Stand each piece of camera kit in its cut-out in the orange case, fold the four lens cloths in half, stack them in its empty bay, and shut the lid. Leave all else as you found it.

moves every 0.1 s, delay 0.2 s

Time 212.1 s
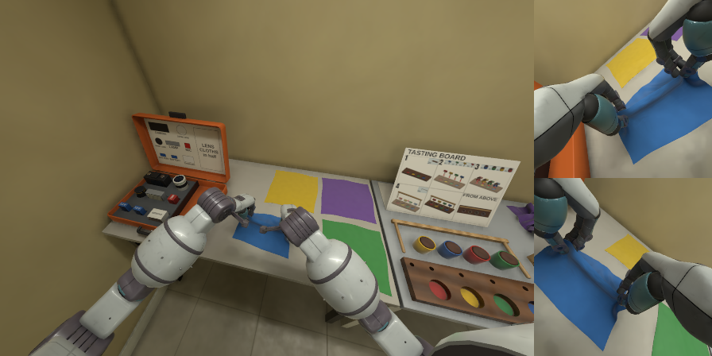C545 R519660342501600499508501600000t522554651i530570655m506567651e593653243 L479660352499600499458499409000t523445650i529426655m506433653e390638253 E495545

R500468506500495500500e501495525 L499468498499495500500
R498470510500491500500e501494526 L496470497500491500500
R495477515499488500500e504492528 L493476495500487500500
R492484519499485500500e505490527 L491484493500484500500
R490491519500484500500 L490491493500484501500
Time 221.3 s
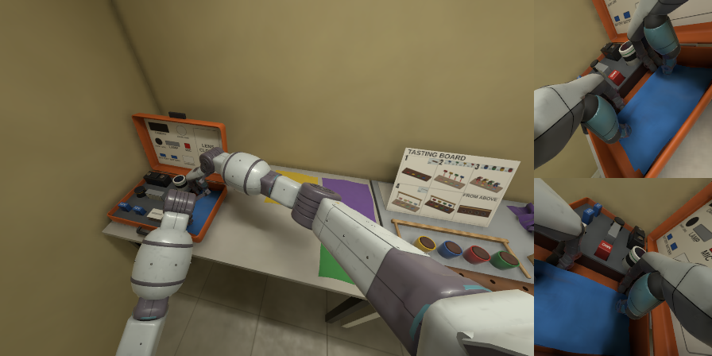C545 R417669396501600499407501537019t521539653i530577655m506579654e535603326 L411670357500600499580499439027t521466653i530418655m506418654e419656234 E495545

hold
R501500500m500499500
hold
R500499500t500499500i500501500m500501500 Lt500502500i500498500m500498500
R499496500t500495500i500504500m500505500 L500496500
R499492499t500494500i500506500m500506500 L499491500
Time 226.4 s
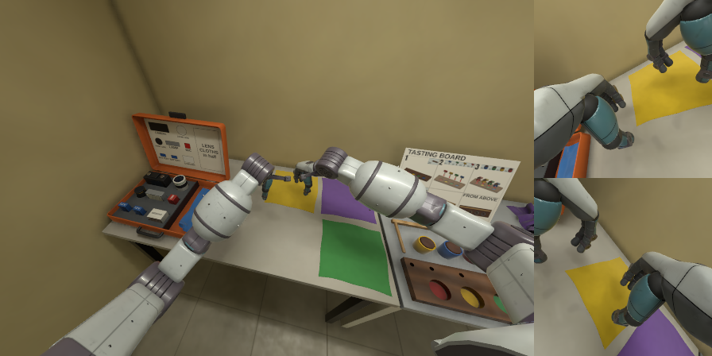C545 R542651391500600499477501597061t521517654i530599655m506599655e636599290 L502651386499600498489498401062t521483653i530401655m506401654e423636284 E495545

R519513520500515499500 L518512545501515498500
R518514520500515499500 L520513545501515499500
R518517519501514500500 L520516543501514499500
R514526514501512500500 L517526535501512499500
R509534510500508499500e490512500 L512534524501509499500
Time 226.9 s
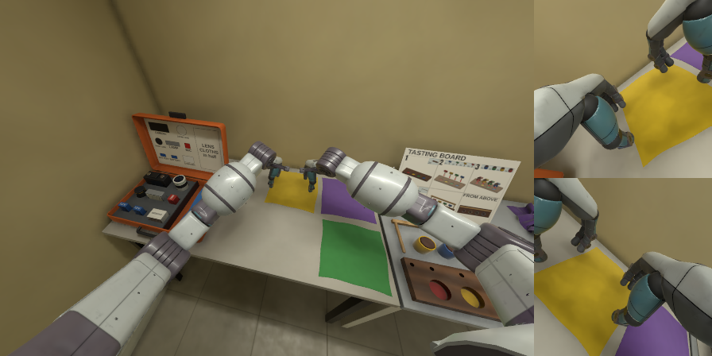C545 R552658401499600499503501600061t521517654i530599655m506599655e632603291 L512658409499600499463498407062t521483653i530401655m506401654e429624300 E495545

R504534505500504499500e491510500 L506534512
R500527502 L501527505
R500518500 L499518501
R500511499 L499511499
L500504500
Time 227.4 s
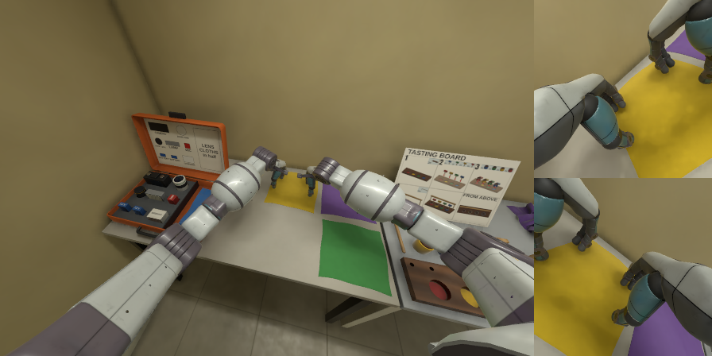C545 R554672404500600499511501599061t521517654i530599655m506599655e628609291 L515672415499600499456499410062t521483653i530401655m506401654e435623302 E495545

L500502500
hold
R500501500
hold
R500501500 L500501500
R500503500 L500503500
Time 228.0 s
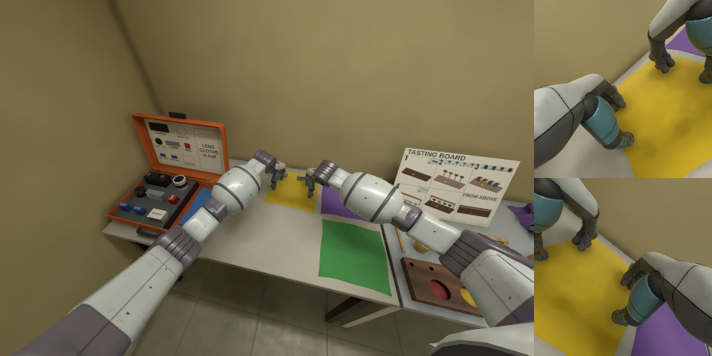C545 R554673404500600499511501599061t521517654i530599655m506599655e628609290 L515673416499600500456499410062t521483653i530401655m506401654e435624301 E495545

R500505500 L500505500
R500505500 L500505500
R500505500 L500505500
R500506499 L500505500
L500505500i500499500
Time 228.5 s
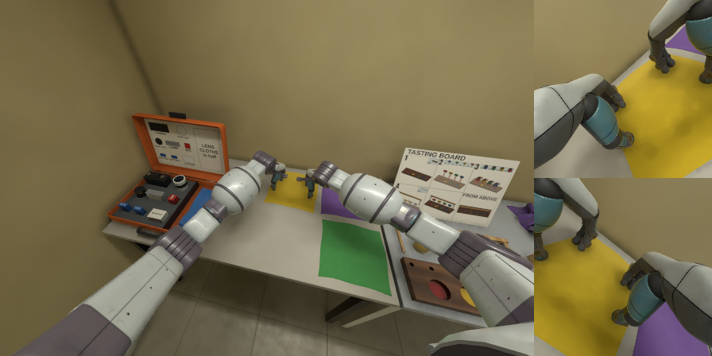C545 R554675404500600499511501599061t521517654i530599655m506599654e628610290 L515675416500600500456500410061t521483653i530402654m506401654e435624301 E495545

hold
Li500499500
Rt501499500
Rt501498500
Rt501502500i500498500m500498500 Lt501498500i500501500m500502500
Rt500505500i500495500m500495500 Lt501495500i500505500m500505500
R500505500
Lm500505500
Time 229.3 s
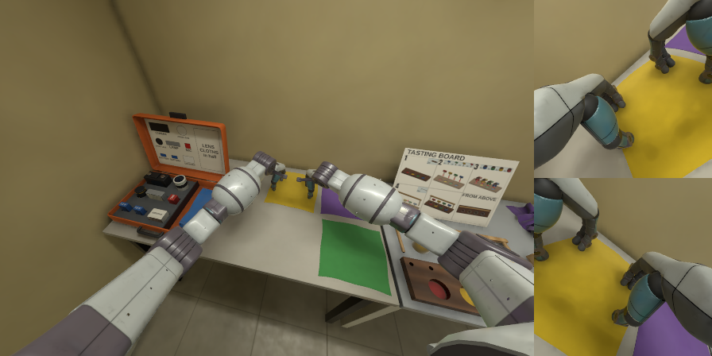C545 R555675405500600500511500599061t521518653i530599655m506600654e628610291 L515675416500600500456500410061t521483653i530401654m506401654e435625301 E495545

Ri500495500m500495500 Lt500496500i500500501m500505500
R500505500i500495500m500495500 Lt500496500
Rt501505500i500495500m500495500 Lt500496500
Ri500495500 Lt500496500i500504500
R500505500t501505500i500495500 Lt501487499i500511499m500504499
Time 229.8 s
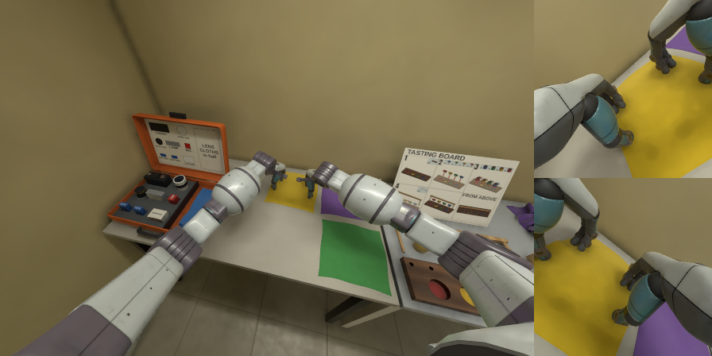C545 R554675405500600500511500599057t521519653i530597655m506595655e628610291 L515675416500600501456501410053t521479653i529402655m506408654e435625301 E495545

Rt501506499i500496499 Lt502478496i500517497m500508498
Rt501516497i500489498m500495498 Li500517497m500508498
Rt502525495i500483497m500492498 Lt501490498i500513498m500506499
Rt501520496i500486498m500492498 Lt499501501i500507500m500503501
Rt501508499m500494500 Lt499506502i500504500
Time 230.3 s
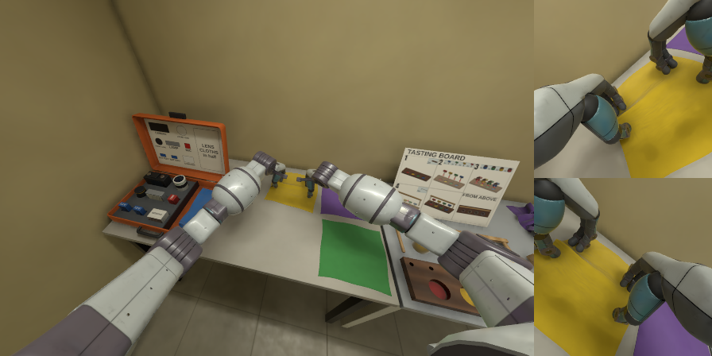C545 R554675404500600500511500599043t522529652i530593654m506591654e627610290 L515675416500600501456501410024t523458650i530412653m506416653e435624301 E495545

Rt500498502i500494500 Lt499506502i500503500
Rt499494502i500497500 Lt499505501m500501500
Rt499494502m500499501 Lt499504501i500503500
Ri500498500 Lt500503501
R500505499t500496502i500499501 Lt500503501i500502500m500500501
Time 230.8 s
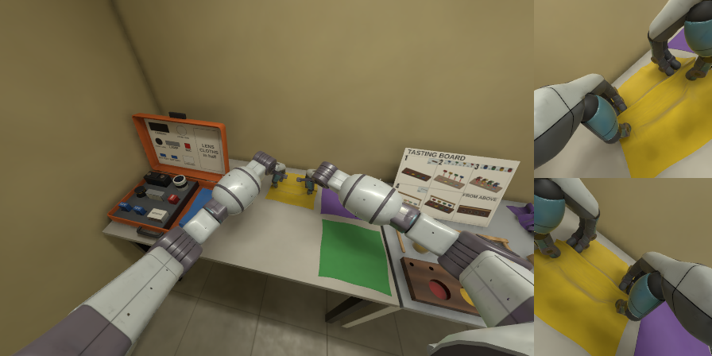C545 R554675405500600500511500599025t522538651i530584654m506583653e627610290 L515675416500600501456501410029t522464652i530412654m506418654e435624301 E495545

Rt500496501 L498506499
R500506499m500499500 Lt500502500
Ri500499500m500498500 Li500502500
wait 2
Rt500499500i500498500 Lt500499500i500503500m500501500
Rt500507499i500493499m500497500 L499506500t501491499i500509499m500503499
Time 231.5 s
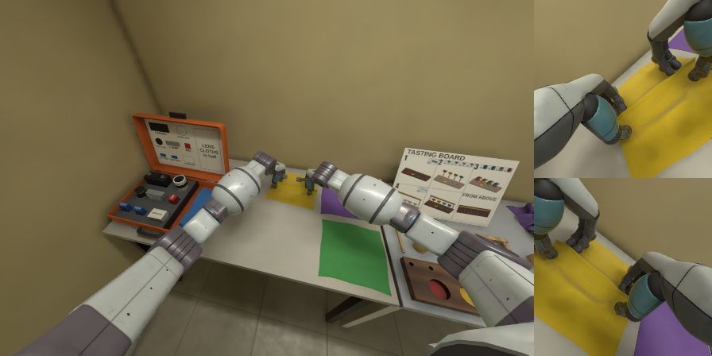C545 R554675405500600500511500599027t522535652i530584654m506581654e627610291 L515675416500600501456501410033t521468653i530412654m506418654e435625301 E495545

Rt501517496i500487497m500494498 Lt502482496i500515497m500506498
Rt502523493i500482495m500492497 Lt502476493i500519495m500508497
Rt502519494i499482495m500493498 Lt502481494i500519495m500508498
Rt501512496i499487496m500494499 Lt501488496i499515496
R501504498 Lm500505499
Rt501508497i500489497m500495499 Lt500494498i499508498m500505499
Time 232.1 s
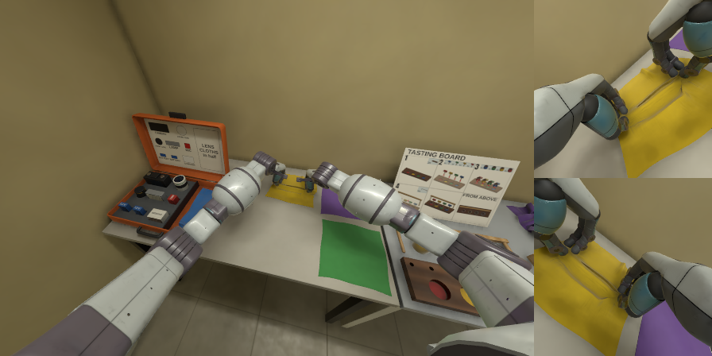C545 R554675405500600500511500599000t523554647i530573652m506574652e627610290 L516675416500600500456500410000t524446647i530427651m506426652e436624301 E495545

Rt501509497i500488497m500495499 Lt500493498i500509498m500505499
Lt500492498i500510498m500505499
Rt501510497i499487496m500497500 Li500511497m500505499
Rt501511496i499486495m501497499 Lt500493498i500511497m500505499
Rm501497499 Lt501492497m501504499
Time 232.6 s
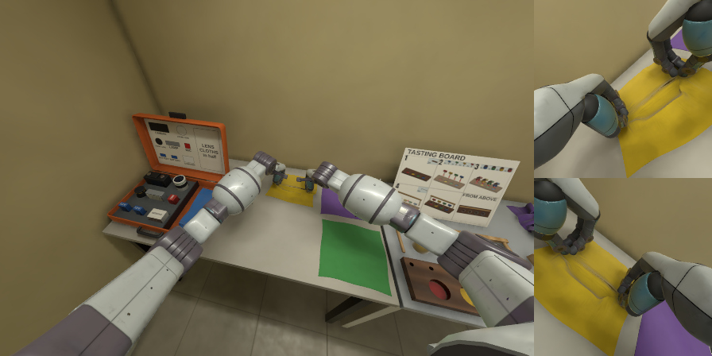C545 R554675405500600500511500599000t523555648i530572653m506568651e627610290 L516675416500600500456500410000t523442647i530429652m506431651e436624301 E495545

Rt502511496i500485495m500497499 Lt501491497i499512496m501504500
Li499513496
R501504498t502512496 L498504499t501490496m500504499
R501502498i499484494m500497499 L498502499i500514495m500504499
R501498499t501513495 L498498499t502489496m500504499
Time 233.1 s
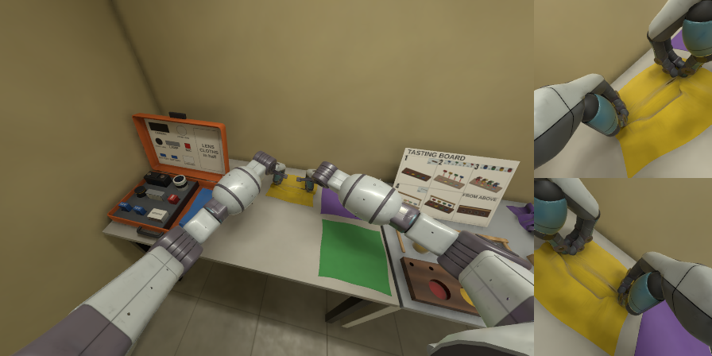C545 R554675405500600500511500599000t523556649i530572654m506565651e627610291 L516675416500600500456500410000t523442648i530430653m507435652e436624301 E495545

R501493499m500497500 L498493499m500504499
R500487500i500487495 L499487500t502488495i499514494
R500484500t503512495i500486495m501497500 L500484500m500503499
R500485499m501497499 L501485499t502487495m500503499
R500488500t500490505i500502502m500503503 L500489499t499512505i500498501m500497503
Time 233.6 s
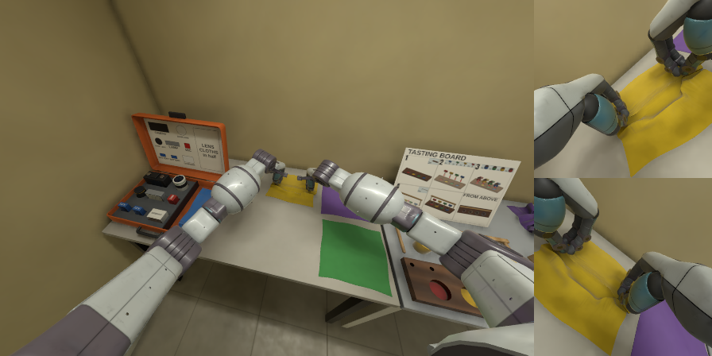C545 R554671404500600500511500599000t521557649i530569653m506563652e628608290 L515671416500600500456500410000t522442649i530430653m506437652e435623302 E495545

R500494500t500493504i500499501m499501502 L500494500t499508504i500501501m500500502
Rt500495504i500497501 Lt499506504i500502501m500499502
Rt500500501i500495500m500500501 Li500504500
R500500500t500503499i500498499m501500500 L500500500t500504501i499500500m500494500
Rt500495500i500506500m500508501 Lt500508500i500495500m500491500
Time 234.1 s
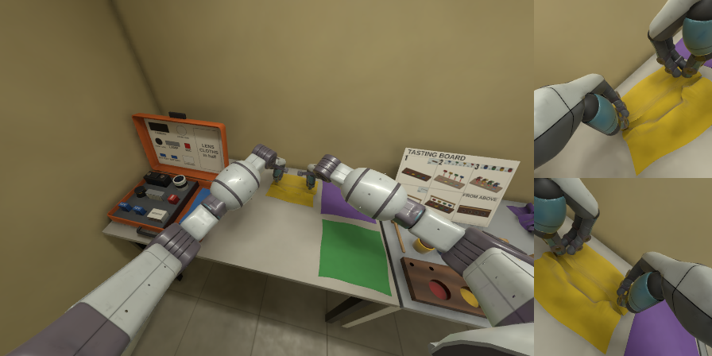C545 R554667404500600499511501599000t521550653i530568655m505564654e629607291 L515667416499600500456499410000t521449653i530431655m506436654e434623302 E495545

R500502499t501486500i500519500m500521501 L500502500t500511500i500491500m500488500
R500505499t500471501i500523501m500527501 L500505499t500512500i500489500m500488500
R500506499500501500500t500475500i500517499m500518499 L500506499t500512500i500489500m500488500
R500505499t499482499i500513499m500513499 L500505499500501500500t500512500i500489500m500489500
R499505498t500493499 L500505499t500511500i500489500m500489500
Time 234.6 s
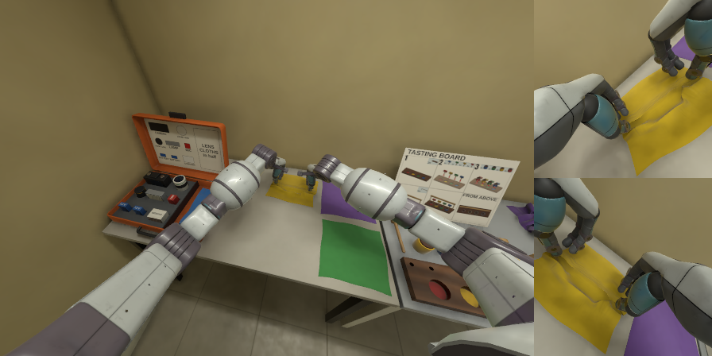C545 R554667404500600499511501599034t522532654i530586655m506587655e629608291 L515667416499600500456499410019t521461653i530422654m506422654e434623302 E495545

R499506498 L499506499t500511500i500489500m500489500
R499506498500501500500 L499507499t500510500i500491500m500490500
R500506499 L500506500500501500500i500494500m500494500
R500506499 L500506499
R500506499 L500505499
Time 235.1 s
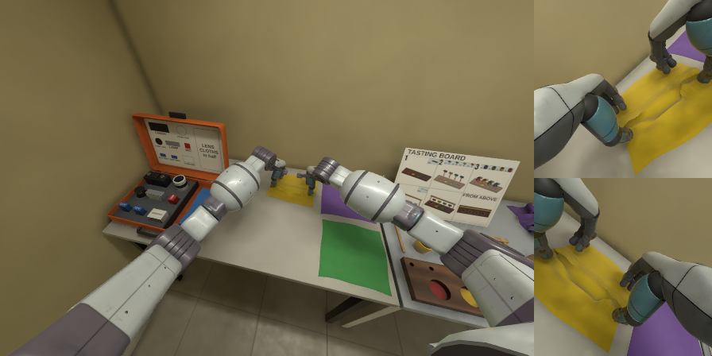C545 R554670403500600499512501599055t521520653i530595654m506596654e628609290 L515670415499600500455499411052t521478653i530406654m506406654e434623302 E495545

R500506498500501500500 L500506499499501500500
R500505498 L500506500
R500505498 L500505500
R499505499 L500505499
R499504499 L500503499
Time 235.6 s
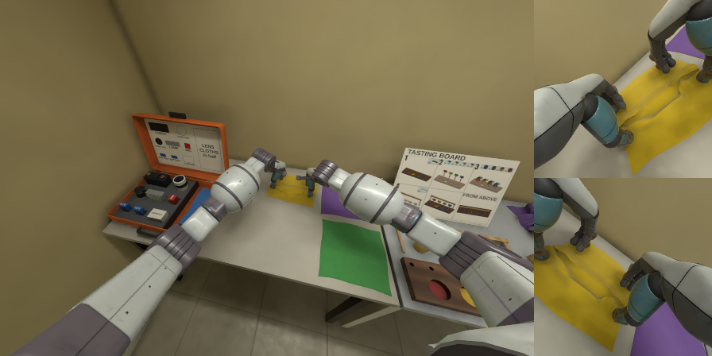C545 R554672403500600500513500599055t521520653i530595654m506596654e628610289 L515672415499600499454499411055t521480653i530404654m506404654e435624302 E495545

R500502499500501500500 L500502499
hold
R500501500 L500501500
hold
hold
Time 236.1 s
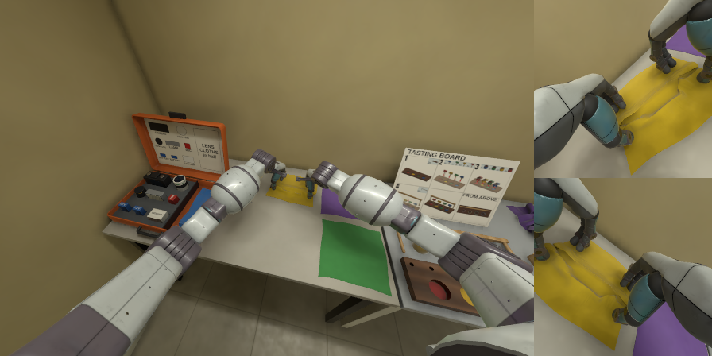C545 R554673402500600500514500599055t521520653i530595654m506596654e627611289 L515673415499600499454499411055t521480653i530404654m506404654e435624301 E495545

hold
R500501500 L500501500
R500502500 L500502500
R500503500 L500503500
R500504500 L500504500
L500503500
hold
L500500500501501500500
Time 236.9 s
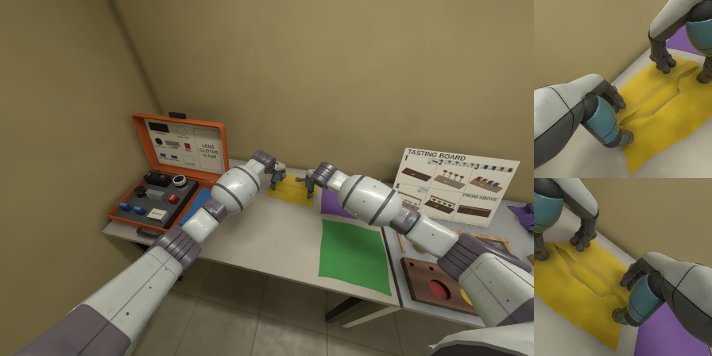C545 R554674402500600499514501599055t521520653i530595654m506596654e627611289 L515674415499600499454499411055t521480653i530404654m506404654e435624301 E495545

hold
L500501500500500500500
L500500500t500499500i500501500m500501500
R500501500t500496500i500504500m500504500 L500501500t500503500i500497500m500497500
R500502500t500493500i500507500m500507500 L500502500t500506500i500494500m500493500
R500503499t500490500i500510500m500510500 L500503500t500510500i500490500m500490500
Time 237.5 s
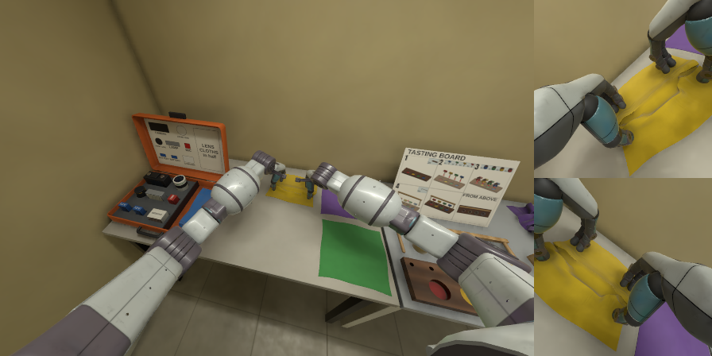C545 R554675402500600500514500599055t521520653i530595654m506596654e627611289 L515675415499600499453499412055t521480653i530405654m506405654e435624301 E495545

R500504500t500488500i500512500m500514500 L500504500t500511500i500486500m500487500
Rt500487500i500515500m500518500 Lt500512500i500482500m500484500
Rt500484500i500516500m500521500 Lt500512500i500479499m500482500
Rt501483499m500522499 Lt501512500i500476498m500481499
Rt501480498i500508500m500524499 Lt501512500i500478497m500480499
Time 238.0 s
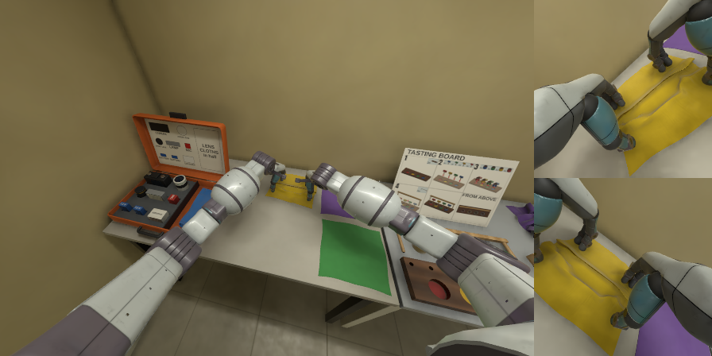C545 R554675403500600500514500599085t521506653i530613654m506610654e627612290 L515675415500600500453500412084t521494653i530391655m506388654e435625301 E495545

Rt501481496i500506500m501523498 Lt501513499i500491499m500478498
Rt501485495i500506500m501518498 Lt500514497i500500501m500481498
Rt500494497i500505499 Lt500513496i500505502
Rt499504502m500496501 Li500502501m500496500
Rt501508504m499488503 L499502500t500502499i500503501m500500501
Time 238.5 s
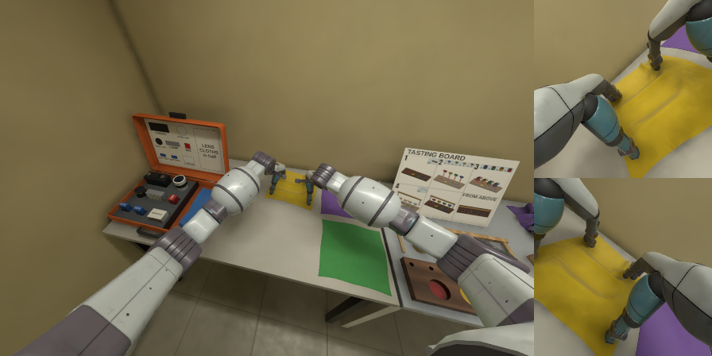C545 R554675402500600500514500599119t523480649i530626655m506641652e627612289 L515675415499600500453499412119t521512652i530369653m506362652e435625301 E495545

R500502500t500508504i500504499m499487503 Lt500496502i500504502m500503501
Rt500505502 Lt500495502m500505501
R500504499i500502499 L500503500i500504501m499507501
Rt499506502i500497501m500493501 Lt500497501m499508501
Rt499507502i500496501 Lt500494502i500503501m500509501
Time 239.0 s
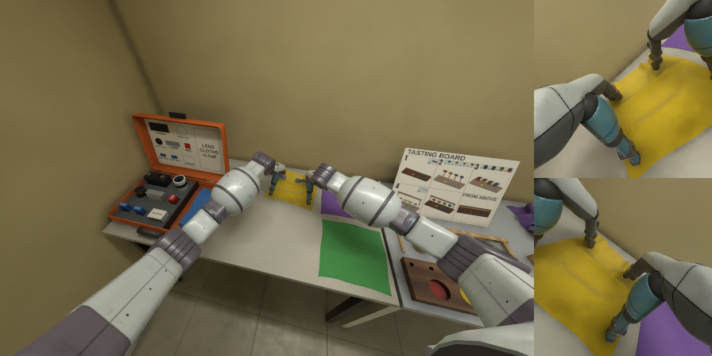C545 R554675403500600500514500599119t522487652i530628654m506634654e627612289 L515675415500600500453500412119t521514652i530371654m506362653e435625301 E495545

R500503500t499509502i500496501m500492501 L499504500t500492502i500503501m500508501
Rt500507502i500497501
R500504500t500505501 Li500503501m500506501
Rt500503501i500499500 L499504500t500496501
R500504500t500501501 Lt500498501i500502500
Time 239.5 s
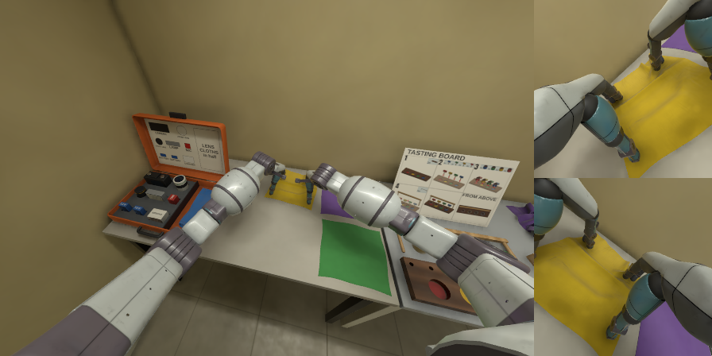C545 R554675403500600500514500599116t521491653i530624655m506630654e627612289 L515675415500600500453500412118t521510653i529374655m506370654e435625301 E495545

R500503500t500501500i500500499m500497500 L499503500m500504501
Ri500502499 Lt500499500i500501500m500503501
Rt499500500
Rt500499500 Li500498499
hold
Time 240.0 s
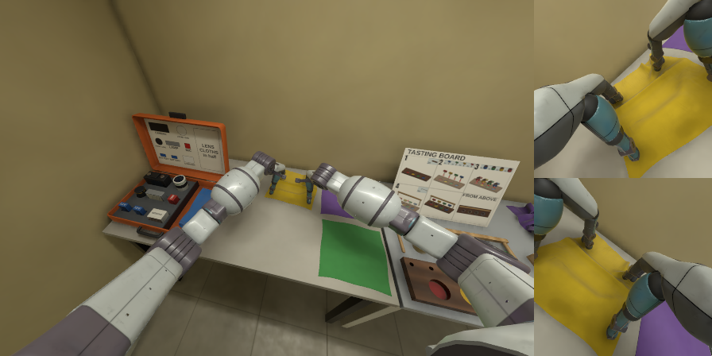C545 R554675403500600500514500599113t521491653i529621656m506628654e627612289 L515675415500600500453500412114t521509653i529377655m506372654e435625301 E495545

hold
Lt500500501
hold
hold
hold
hold
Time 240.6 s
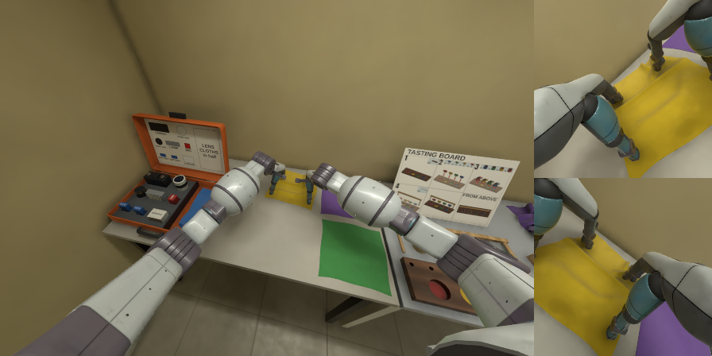C545 R554675403500600500514500599114t521490653i529622656m506628654e627612289 L515675415500600500453500412114t521509653i529377656m506372655e435625301 E495545

hold
R500504499i500503499
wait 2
R500500500 L499500500t500501500
R500496500 L500495500499500500500
R500492500 L500490501
R501488501t500498499i501507498m500501500 L500487501t500502499i501493498m500499500
R501491501 L500490501
R500496500 L500496499500500500500
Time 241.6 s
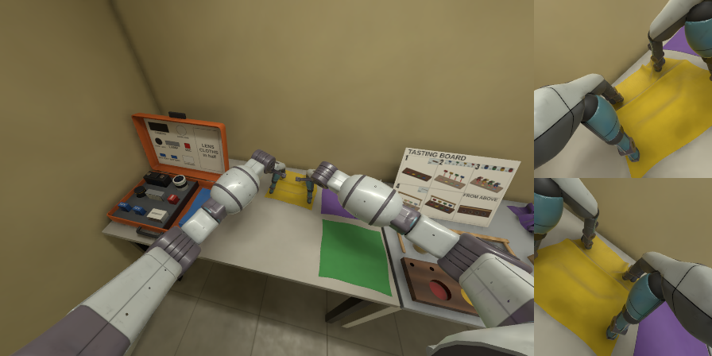C545 R554672403500600500514500599114t521490653i529621656m506627654e628611289 L515671415500600500453500412114t521510653i529379656m506373655e434624301 E495545

Rt500499500
Ri500503499 L500501500i500497499
hold
Lt501501500
hold
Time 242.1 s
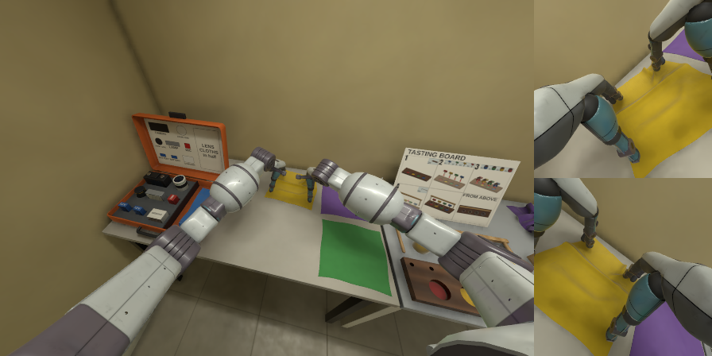C545 R554670403500600500514500599118t521488652i530625655m506628654e628610290 L515670415500600500453500412118t521511652i530374655m506372655e434623301 E495545

Lt500501500
hold
L500502499
R499502499
hold
L500501500
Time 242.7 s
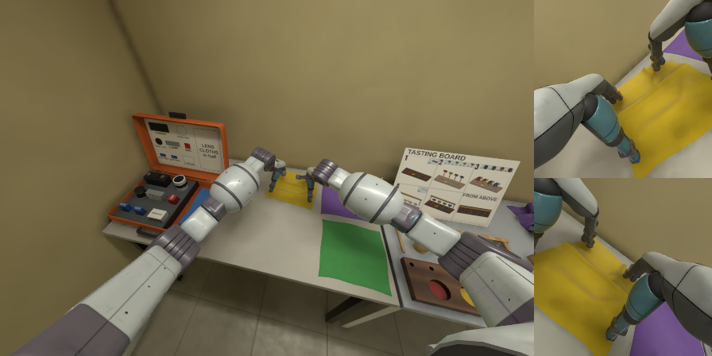C545 R554671403500600500514500599118t521488652i530626655m506628654e628610290 L515670415500600500453500412119t521513652i530374655m506372655e434624301 E495545

hold
hold
R501500500t500506501i500499500m500495501 Lt500497501i500501500m500503500
Rt500509501i500496500m500492501 Lt500493501i500505500m500506500
Rt500511500i500493499m500489500 L500501501t500490501i500507500m500509500
R500501501t500511500i500495499m500489500 Lt500489500i500505498m500510499
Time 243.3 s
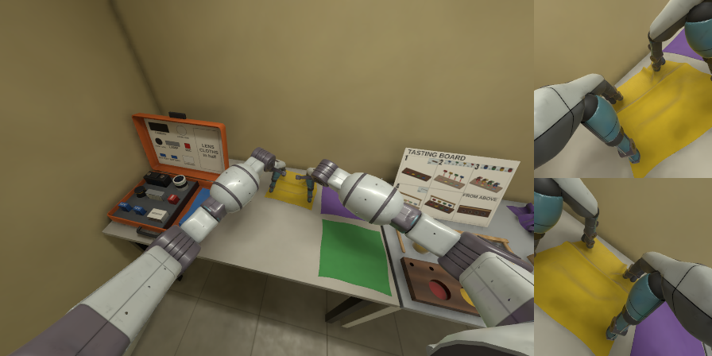C545 R554671403500600500514500599105t522495654i530619657m506622655e628610289 L515671415500600500453500412109t522508653i530381657m506376655e434624301 E495545

Rt500511500i500497498m500489500 L500500501t500490500m500511500
R500500501501500500500t500511500i500496499m500489500 L501500501t500490500i500503499m500511500
Rt500511500i500493500m500489500 L501500501t500489500i500506500m500511500
R501500501t500511500i500491500m500489500 L501500501500501500500t500489500i500509500m500511500
Rt500510500i500490500m500489500 Lt500490500i500511500m500511500
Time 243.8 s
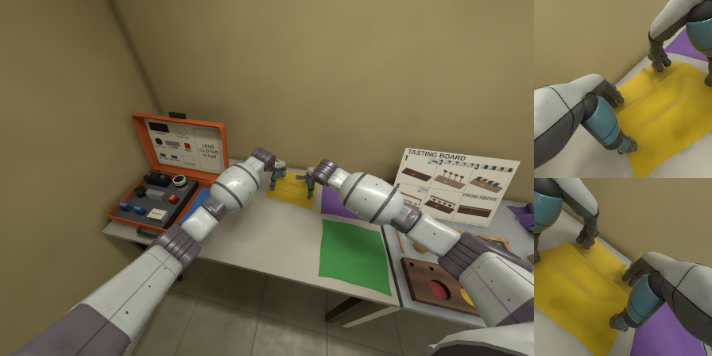C545 R554671403500600500514500599079t522510653i530612655m506606655e628610289 L515671416500600500453500412083t522493654i530387655m506392655e435623302 E495545

Rt500509500i500490500m500489500 L500500502t500491500i500511500m500511500
R500501501500501500500t500508500i500490500m500489500 Lt500491500i500511500m500511500
Rt500508500i500489500m500489500 L501500501t500492500i500511500m500511500
R500500501t500509500i500489500m500489500 L501500501t500491500i500511500m500511500
Rt500509500i500489500m500494500 Lt500491500i500511500m500511500
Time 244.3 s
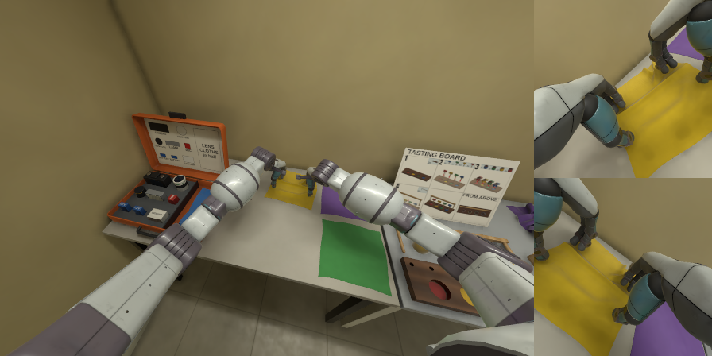C545 R554671404500600500515500599049t522524653i530597655m506589655e627611290 L515671416500600500452500412052t522479654i530404655m506409655e435623302 E495545

Rt500509500i500489500m500495500 L500500501t500490500i500511500m500505500
R501500501t500503500i500493500 L501500501501501500500t500491500i500506500m500504500
Rt500504500i500494500 L501500502t500496500i500506500
R501500501500501500500t500502499i500497499m500498499 Lt500500499i500501500m500501500
R500501501t500507498i500495498m500497499 L500501501t500496498i500505499m500502499
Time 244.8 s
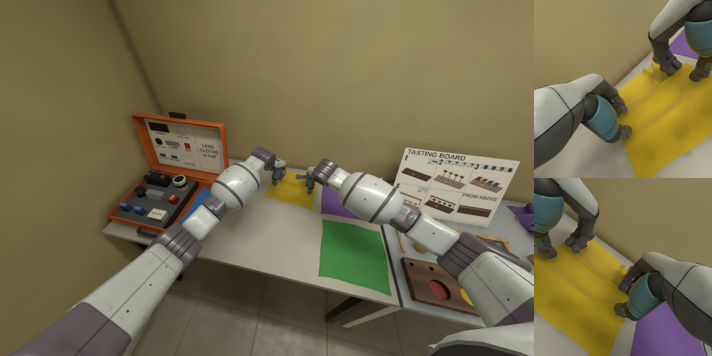C545 R554671404500600501515499599028t522533654i530582655m506581655e627610290 L516670417500600501452501412028t522466654i530417655m506419655e435623302 E495545

Rt499500500i500499500m500499500 L500501501t500498500i500501500m500501500
R500501501t500500501 L501501501
Rt500498501 L501500501
R501501500m500501500 L501501501
R501501500
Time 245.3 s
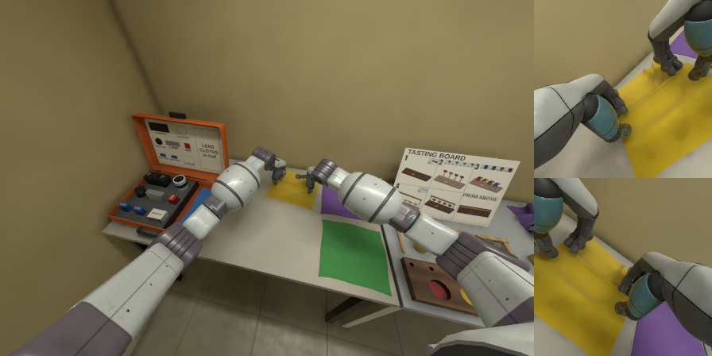C545 R554671404500600500516500599023t521536653i530580655m506579654e627611290 L516671418500600501452501412024t522464653i530420655m506420655e436622303 E495545

R501502500 L500501501500501500500
R500502501 L500501501
L500502501
hold
R500501500500501500500
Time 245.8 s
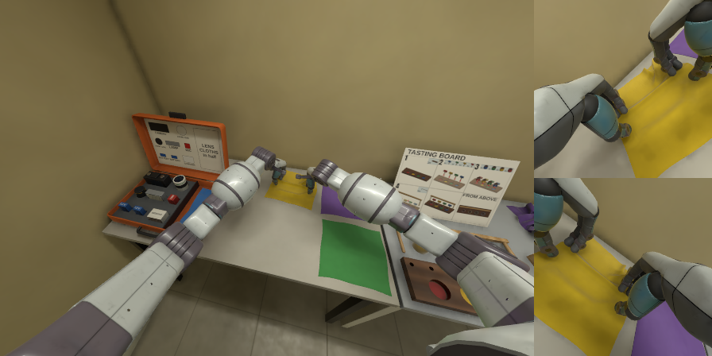C545 R555672405500600500516500599024t521536653i530580655m506580654e627611290 L516671418500600501451501413024t522464653i530420655m506420655e436622303 E495545

hold
L500501500
hold
hold
hold
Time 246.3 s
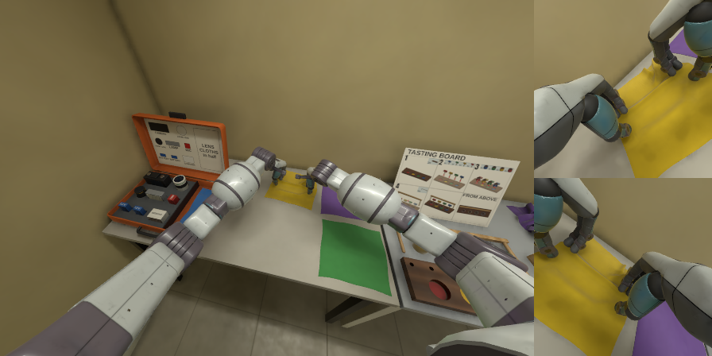C545 R555672405500600500517500599024t521536653i530580655m506580654e626611290 L516672418500600501451501413024t522464653i530420655m506420655e436622303 E495545

hold
hold
R500499500 L500499501
hold
R501499501
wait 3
R500502500 L500502500
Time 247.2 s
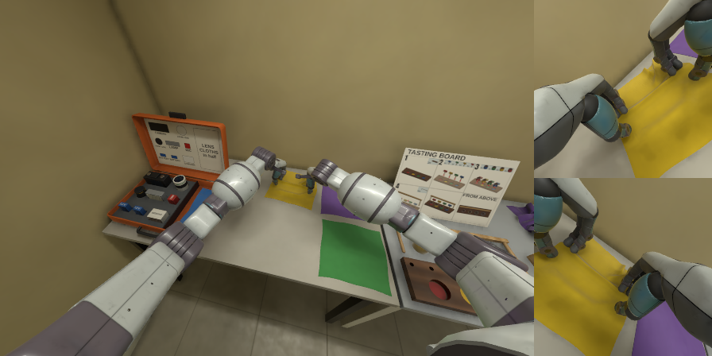C545 R555672405500600500517500599024t521536653i530580655m506580654e626611290 L516672418500600501451501413024t522464653i530420655m506420655e436622303 E495545

R500505500 L500504500
R499507500 L500506500
R499506500 L500505500
R500503500 L500504500
hold
hold
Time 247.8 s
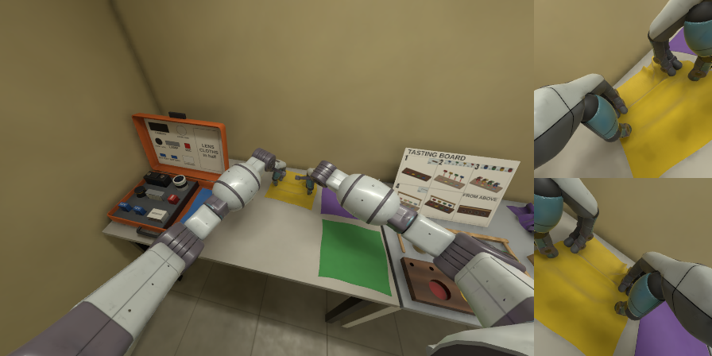C545 R555674405500600500517500599024t521536653i530580655m506580654e626612290 L516674418500600501451501413024t522464653i530420655m506420655e437622303 E495545

hold
R500501500 L500501500
R500503500 L500503500
R500505500 L500504500
R500505500 L500504500
R500506500 L500505500
